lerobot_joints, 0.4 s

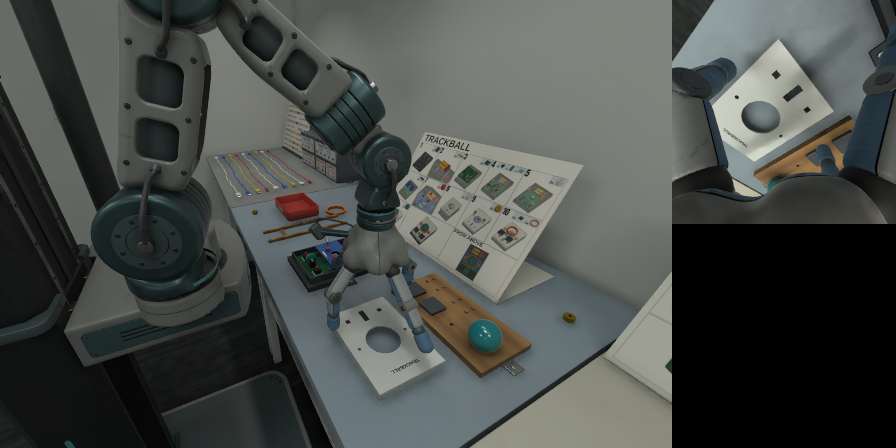R joints 88 -77 10 130 0 40 -16, 351 -220 859, 0 0 -100, 100 10 0, 138, tips 0 -79 157, 124 0 138, 0 78 157, -124 0 138. Torso joints 551. Base. Camera 122 -572 1224, 37 81 -45, 90 -43 -2
{"j1.pos": 87.9, "j2.pos": -77.1, "j3.pos": 9.5, "j4.pos": 130.3, "j5.pos": -0.2, "j6.pos": 40.4, "j7.pos": -16.4, "grip.pos": 86, "thumb_x.pos": 0.0, "thumb_y.pos": -79.2, "thumb_z.pos": 157.3, "index_x.pos": 124.0, "index_y.pos": 0.0, "index_z.pos": 138.2, "middle_x.pos": 0.0, "middle_y.pos": 78.2, "middle_z.pos": 157.4, "ring_x.pos": -123.8, "ring_y.pos": 0.0, "ring_z.pos": 138.3, "t1.pos": 550.9, "forward.pos": 0.0, "left.pos": 0.0, "turn_left.pos": 0.0}

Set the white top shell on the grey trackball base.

{"j1.pos": 90.0, "j2.pos": -71.9, "j3.pos": 13.7, "j4.pos": 129.0, "j5.pos": -0.1, "j6.pos": 37.4, "j7.pos": -18.7, "grip.pos": 87, "thumb_x.pos": 0.0, "thumb_y.pos": -79.6, "thumb_z.pos": 157.2, "index_x.pos": 123.7, "index_y.pos": 0.0, "index_z.pos": 138.6, "middle_x.pos": 0.0, "middle_y.pos": 79.3, "middle_z.pos": 157.2, "ring_x.pos": -123.6, "ring_y.pos": 0.0, "ring_z.pos": 138.7, "t1.pos": 550.9, "forward.pos": 0.1, "left.pos": 0.0, "turn_left.pos": 0.0}
